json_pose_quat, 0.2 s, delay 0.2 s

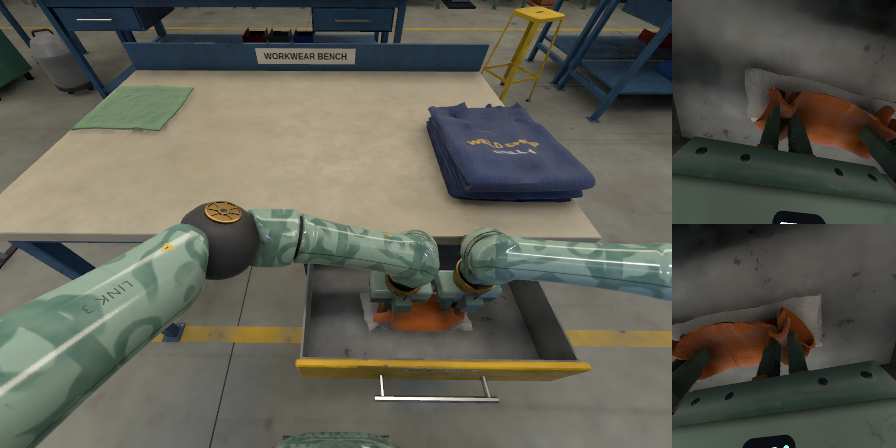R 417 -251 682, 0 1 -100, 1 -100 -1, 11. L 417 -122 682, 1 2 -100, 0 -100 -2, 12. Base. Head 0 52. Camera 186 0 1265, 62 0 -78, 0 -100 0
{"right": {"position": [0.417, -0.251, 0.682], "rotation": [0.003, -1.000, -0.005, -0.001], "gripper": 0.011}, "left": {"position": [0.417, -0.122, 0.682], "rotation": [0.009, -1.000, 0.002, -0.006], "gripper": 0.012}, "base": [0.000, 0.000, 0.000], "head": [-0.001, 0.899]}

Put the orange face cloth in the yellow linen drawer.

{"right": {"position": [0.418, -0.250, 0.673], "gripper": 0.006}, "left": {"position": [0.418, -0.122, 0.673], "gripper": 0.007}}
